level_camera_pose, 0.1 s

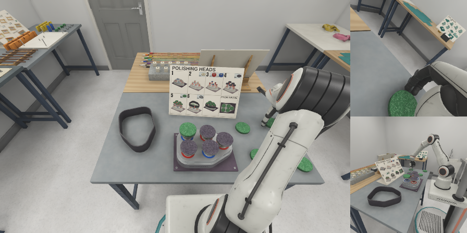R 577 691 572, -1 100 0, 95 1 31, 87, tips 21 13 177, 34 121 178, 9 121 178, -14 57 94, -30 55 84. Base. Camera 713, 0 75 66, 100 0 0
R644673393499600500595501531087t500500500i500500500m500500500r500500500l500500500 B500500500

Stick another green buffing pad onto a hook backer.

R644673393499600500595501531079t500503500i500495500m500495500
